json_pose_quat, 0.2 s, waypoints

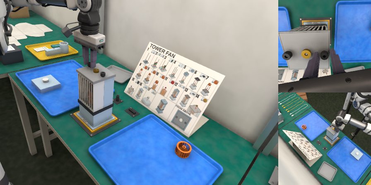R 546 -60 255, 1 1 -100, 2 100 1, 26. Base. Camera 36 -550 607, 74 38 -56, 52 -84 13
{"arm": {"position": [0.546, -0.060, 0.255], "rotation": [0.006, 0.009, 1.000, 0.003], "gripper": 0.026}, "base": [0.000, 0.000, 0.000]}

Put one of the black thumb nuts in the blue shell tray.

{"arm": {"position": [0.546, -0.060, 0.254], "rotation": [0.005, 0.197, 0.980, 0.001], "gripper": 0.000}}
